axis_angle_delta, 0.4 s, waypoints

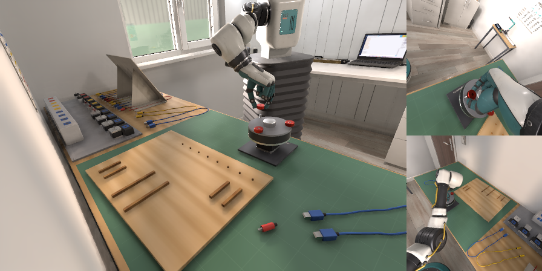R 581 -370 136, 0 0 -100, 46 89 0, 11, tips 15 28 124, 15 64 126, 7 45 63, -10 43 56, -22 41 51. Base. Camera 1175 -650 387, -87 12 -48, 19 98 -9

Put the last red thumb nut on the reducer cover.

position: 0.0 0.2 -0.8; rotation: -0.10 -0.18 -0.98 0.2; gripper: 0.0; thumb: 0.0 0.8 -0.2; index: 0.1 -0.9 -0.2; middle: 0.0 0.0 0.0; ring: 0.0 0.0 0.0; little: 0.0 0.0 0.0
base: 0.0 0.0 0.0
